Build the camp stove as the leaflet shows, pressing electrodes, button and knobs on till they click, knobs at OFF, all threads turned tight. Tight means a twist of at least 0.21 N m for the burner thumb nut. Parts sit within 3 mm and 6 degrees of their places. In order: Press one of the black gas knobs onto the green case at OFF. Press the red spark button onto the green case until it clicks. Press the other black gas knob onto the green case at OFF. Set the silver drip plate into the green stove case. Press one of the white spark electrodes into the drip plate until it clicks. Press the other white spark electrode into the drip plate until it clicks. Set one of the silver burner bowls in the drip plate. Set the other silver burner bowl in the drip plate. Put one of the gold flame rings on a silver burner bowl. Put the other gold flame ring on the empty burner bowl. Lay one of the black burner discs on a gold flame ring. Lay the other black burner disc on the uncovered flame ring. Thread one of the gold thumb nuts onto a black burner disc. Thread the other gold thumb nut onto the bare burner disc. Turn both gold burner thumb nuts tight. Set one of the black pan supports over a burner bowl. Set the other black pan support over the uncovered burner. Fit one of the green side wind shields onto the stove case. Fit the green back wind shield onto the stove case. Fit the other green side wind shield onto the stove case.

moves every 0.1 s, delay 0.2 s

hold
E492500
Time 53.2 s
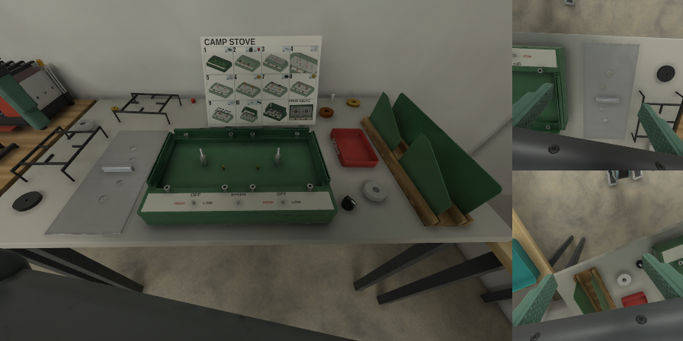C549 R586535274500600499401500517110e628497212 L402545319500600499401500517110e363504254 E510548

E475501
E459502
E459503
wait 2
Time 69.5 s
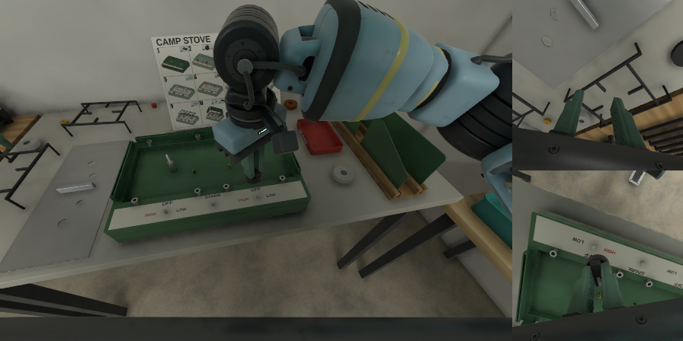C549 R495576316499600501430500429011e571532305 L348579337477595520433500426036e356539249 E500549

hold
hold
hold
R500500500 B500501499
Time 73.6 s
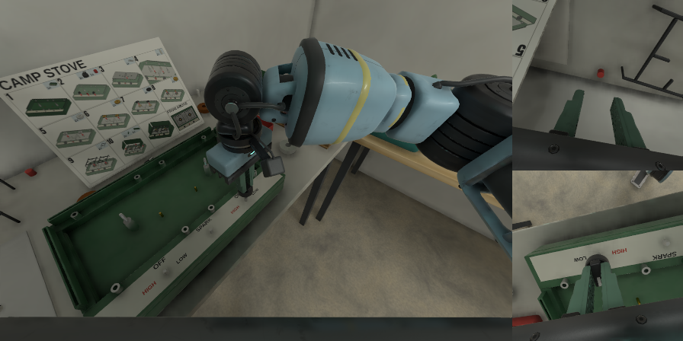C549 R492587316500600500433500426011e568538306 L339571342477595520433500426036e358537254 E500549

L474543515
L486550508
L494543503e500513500
L498530501e499506499
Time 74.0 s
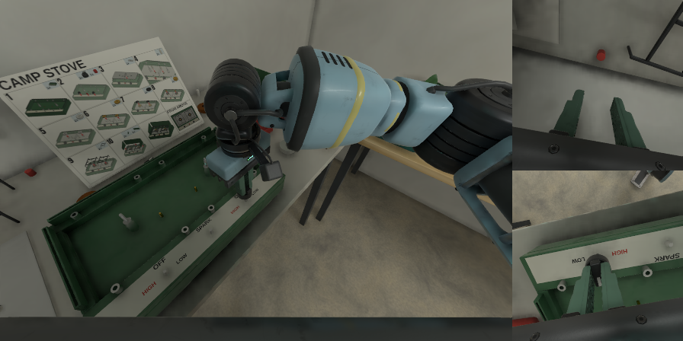C549 R491588316500600500434500425011e567539306 L326583349478595520434500425036e363539265 E500549

L499514500e500504497
hold
hold
hold
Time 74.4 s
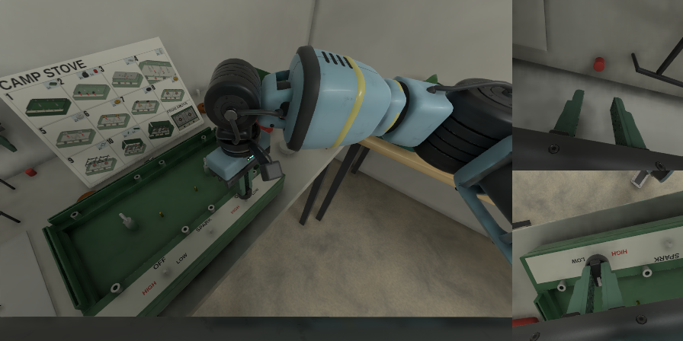C549 R491588316500600501434500425011e567539306 L325594350477595520433500425036e364543266 E500549

R501503499497501500500
R502507498495502500500
R502512498
R501514500
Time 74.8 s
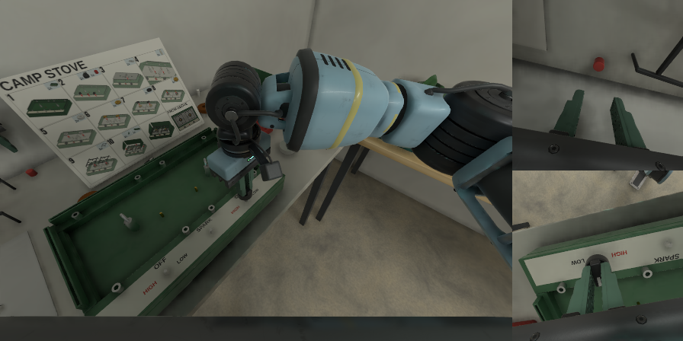C549 R492590316500600498433498426011e567540306 L325594350477595520434500425036e364543266 E500549

R500510500
hold
R500500500
hold
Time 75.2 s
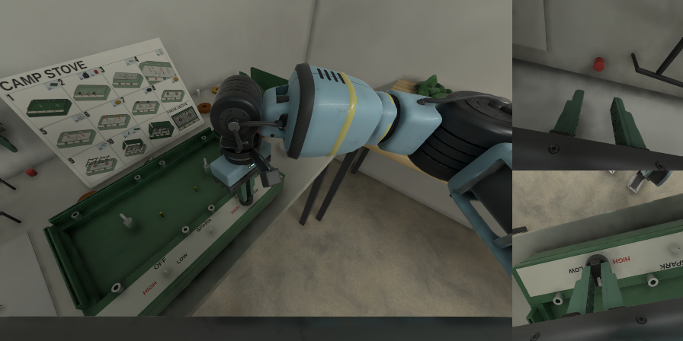C549 R492594315500600496432497427011e568543306 L325594350477595520434500425036e364543266 E500549

L500502500
R500503500 L502514501
R500507500 L503527501501501500500
R500509500 L503536501
R500512500 L501539501
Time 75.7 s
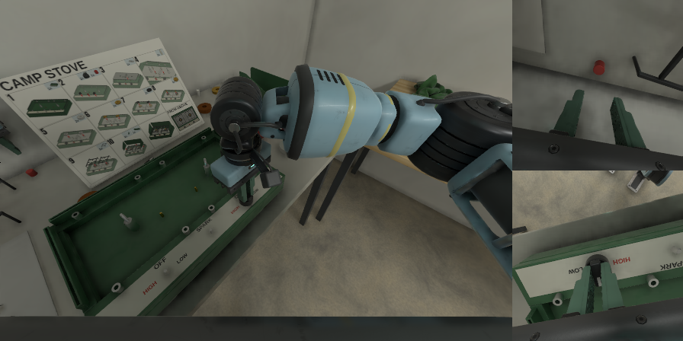C549 R492595315500600496432497426011e568543306 L326598350477595520433500425036e364544266 E500549

R500516500499500500500 L501532502
R500519500 L500522501
R500519500 L500511501
L500504502
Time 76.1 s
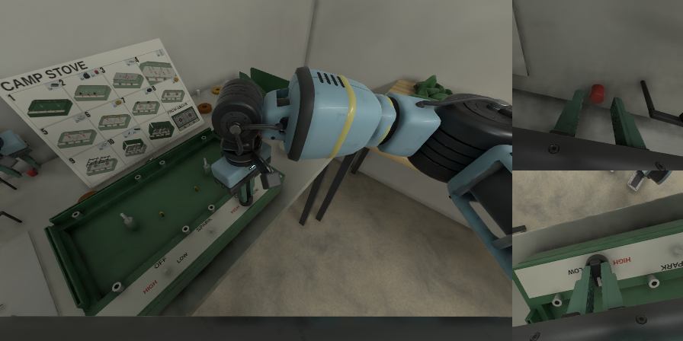C549 R492595316499600497432497427011e568544307 L326613351477595521433500426036e364550267 E500549

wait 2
R500519500
hold
L499501503
L499502504
